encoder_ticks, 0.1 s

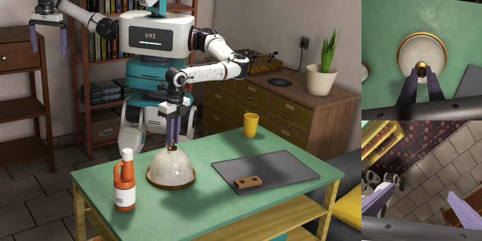R joints 30 111 -4 118 -60 104 -155, 279 -425 375, 0 0 -100, 0 -100 0, 128. L joints 83 37 -83 81 84 -91 106, 535 212 160, 0 -1 -100, -88 47 0, 20. Torso joints 336. Base. Camera 1951 534 914, -89 -19 -42, -23 97 5
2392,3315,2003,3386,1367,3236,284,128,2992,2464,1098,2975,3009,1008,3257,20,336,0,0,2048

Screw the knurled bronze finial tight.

2384,3316,2009,3384,1368,3235,284,128,2984,2462,1097,2972,3003,1013,2995,0,336,0,0,2048
